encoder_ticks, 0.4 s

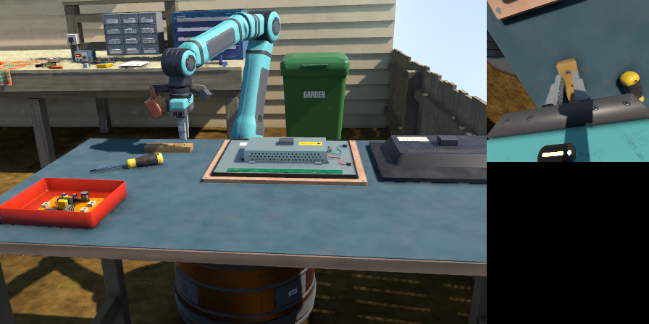R joints 22 -27 129 0 78 69, 356 -123 900, 0 -1 -100, 100 -2 0, 19. Base. Camera 1706 240 1296, -93 -12 -33, -12 99 -4
2304,1744,3510,2045,2936,2830,19,0,0,2048

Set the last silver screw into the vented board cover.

2303,1749,3533,2045,2909,2831,19,0,0,2048
